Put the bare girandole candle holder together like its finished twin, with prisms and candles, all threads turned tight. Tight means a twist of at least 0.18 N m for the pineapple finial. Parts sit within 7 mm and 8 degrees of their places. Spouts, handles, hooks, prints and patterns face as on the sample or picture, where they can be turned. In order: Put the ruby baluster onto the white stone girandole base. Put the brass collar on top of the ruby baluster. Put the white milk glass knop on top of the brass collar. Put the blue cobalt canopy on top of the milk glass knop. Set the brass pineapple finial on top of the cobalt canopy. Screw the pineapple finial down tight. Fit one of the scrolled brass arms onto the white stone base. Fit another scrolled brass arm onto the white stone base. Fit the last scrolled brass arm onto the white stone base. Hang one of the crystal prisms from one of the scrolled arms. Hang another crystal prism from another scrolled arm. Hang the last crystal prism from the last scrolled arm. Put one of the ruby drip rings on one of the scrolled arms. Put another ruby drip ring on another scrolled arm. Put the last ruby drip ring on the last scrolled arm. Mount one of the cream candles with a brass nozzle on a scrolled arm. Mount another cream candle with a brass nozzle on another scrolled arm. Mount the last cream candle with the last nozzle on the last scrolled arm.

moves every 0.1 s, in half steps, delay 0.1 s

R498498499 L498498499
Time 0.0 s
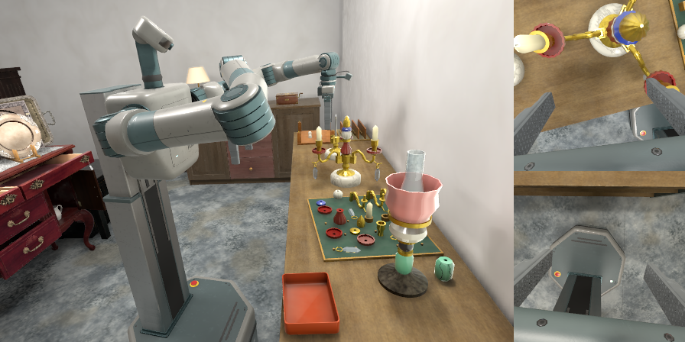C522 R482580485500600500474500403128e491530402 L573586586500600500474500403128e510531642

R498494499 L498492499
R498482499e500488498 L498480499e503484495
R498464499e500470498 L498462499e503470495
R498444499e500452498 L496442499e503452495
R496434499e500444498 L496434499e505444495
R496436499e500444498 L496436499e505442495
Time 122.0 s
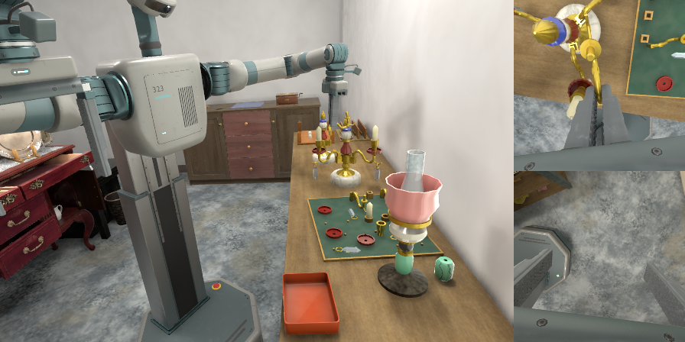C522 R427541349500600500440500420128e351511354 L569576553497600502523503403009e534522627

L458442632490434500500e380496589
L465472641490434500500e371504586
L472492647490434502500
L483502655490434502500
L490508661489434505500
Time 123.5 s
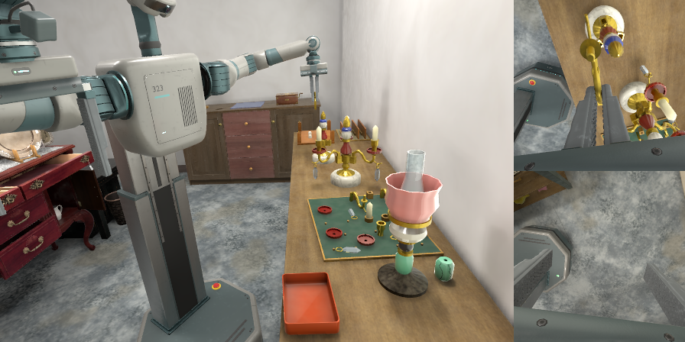C522 R427541349500600500440500420128e351511353 L568568640499598478599498486009e485517654

L540604587499476504500
L532632548500484502500
L523646511
L518644489
L513620485
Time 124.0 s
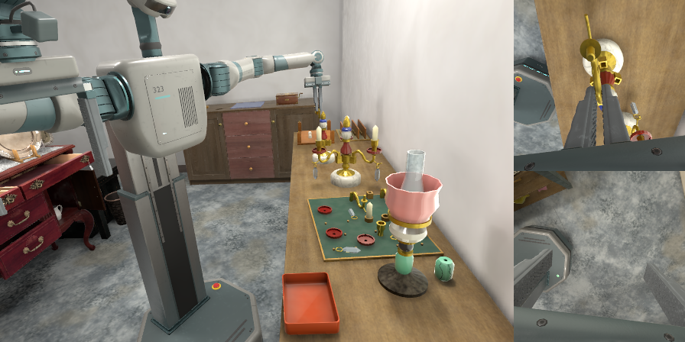C522 R427541349500600500440500420128e351511353 L576587657500597475600500503009e493521651

L509590485
L504552491
L501524494
hold
hold
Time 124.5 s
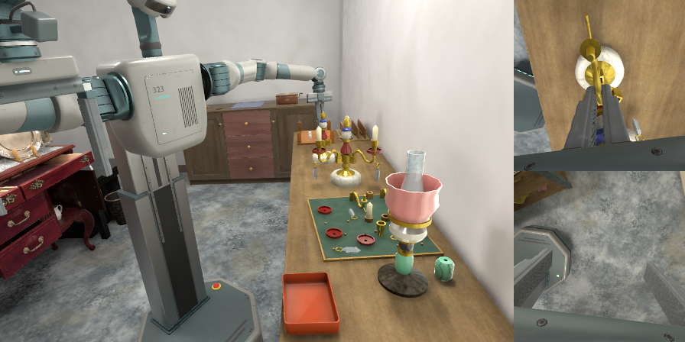C522 R427541349500600500440500420128e351511353 L578604655501597476600500503009e496524650

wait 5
L498496499
hold
hold
L498514499498502500500
L497528497496502499500e505516497
L497538497494502499500
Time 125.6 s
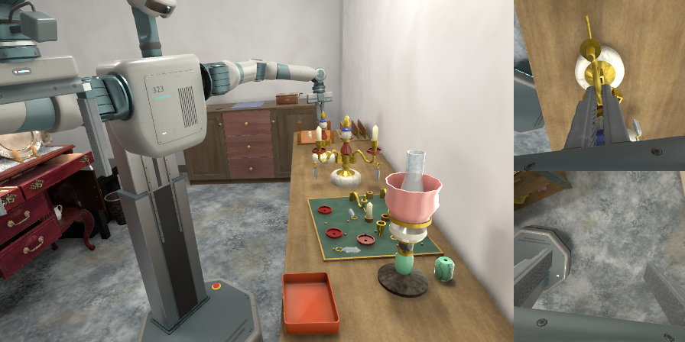C522 R427541349500600500440500420128e351511353 L578605654501597476600500503009e496524650

L498536499
L498534499
L498532500
L498532499
L497530497
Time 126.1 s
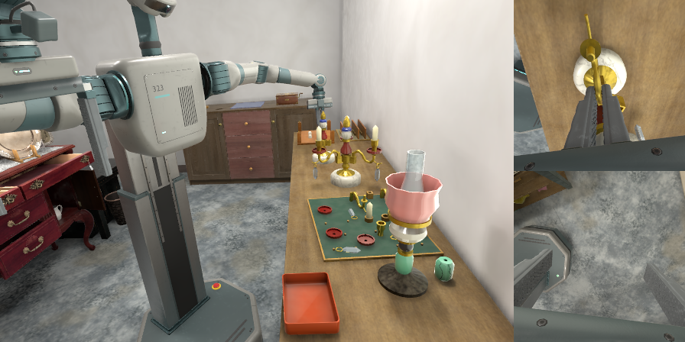C522 R427541349500600500440500420128e351511353 L578613654501596473600500502009e498527649

L497520497
L498510499500500500500
hold
hold
hold
L497498497500500500512
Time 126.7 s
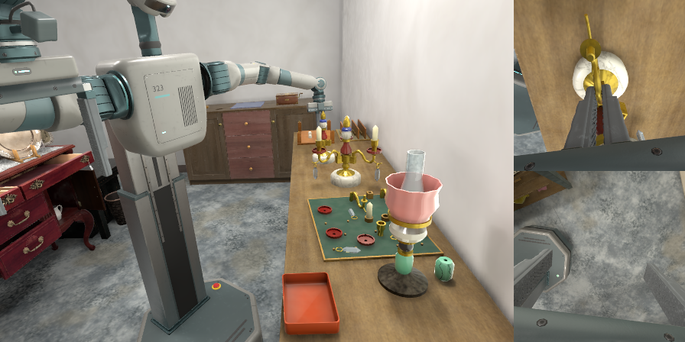C522 R427541349500600500440500420128e351511353 L578617654501596474600500502009e499528649

hold
L498498499
hold
L497484505
L496460509
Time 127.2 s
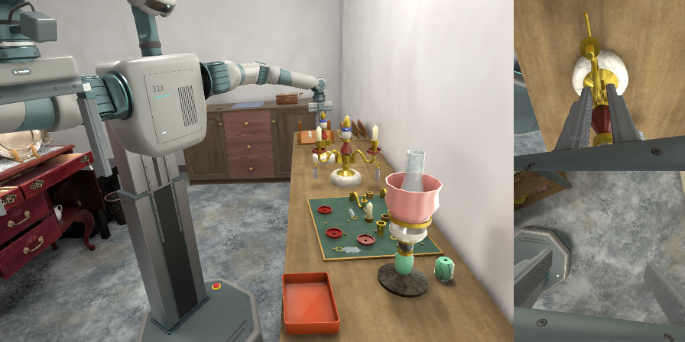C522 R427541349500600500439500420128e351511353 L578617654500596474600500502021e499528649

L497426513
L499396515
L501372506
L505356495e493474506
L504352474500500500504
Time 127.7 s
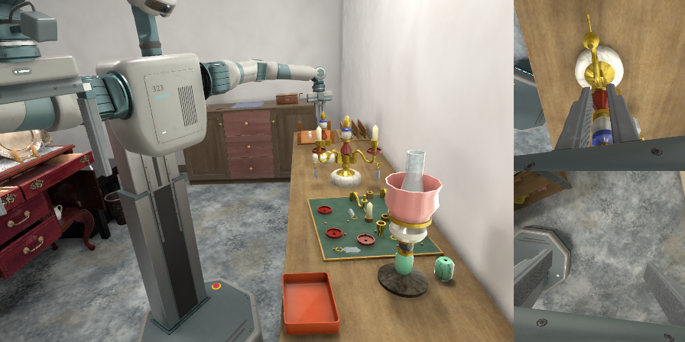C522 R427541349500600500440500420128e351511353 L578601656501596474600500502021e497525650

L503354454
L498372426
L493400397502500501500
L489432371504500501500
L486462353504500501500e493498504
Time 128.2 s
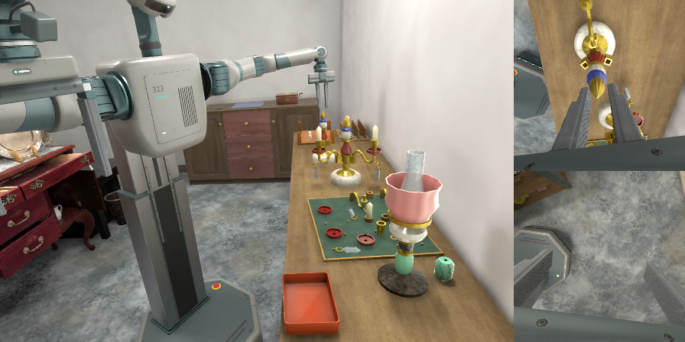C522 R427541349500600500440500420128e351511353 L579577644501597475600500502025e495520651

Re502500500 L487480347504500501500
L490488344506500501500e515502494
L495490345506500501500e530498488
L500488343508500500500e550490479
L506486342509500502500e566496473
